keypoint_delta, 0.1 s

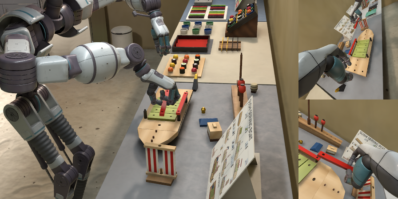R 17 789 1510, 2 100 1, 98 -1 -22, 4, tips 24 40 133, 28 73 135, 9 55 79. L 16 744 2028, 1 100 -1, -47 1 88, 29, tips 21 -34 154, 33 -83 155, 9 -83 154. Base. Camera 1000, -3 45 89, 100 6 0

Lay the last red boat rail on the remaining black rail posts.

R485502553503500501495500502t503508497i501492496m500500500 L500501500497500504501500496t500500500i500500500m500500501
